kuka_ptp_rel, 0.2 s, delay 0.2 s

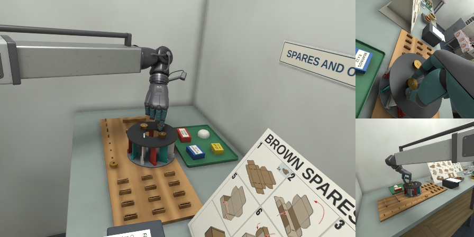R joints -10 87 305 -30 -109 123, 783 31 959, 0 0 -100, -46 -89 0, 3, tips 14 31 122, 15 67 123, 7 32 73, -8 29 67, -17 30 58. Torso joints 705. Base. Camera 439 -605 1335, 49 76 -43, 86 -50 9

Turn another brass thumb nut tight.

PTP_REL {A1 0.25, A2 -0.18, A3 -39.1, A4 -0.88, A5 12.53, A6 -17.11}
GRIP(6.7)
SET_thumb({thumb_x -0.2, thumb_y -1.7, thumb_z 0.5})
SET_index({index_x -0.1, index_y 1.1, index_z 0.1})
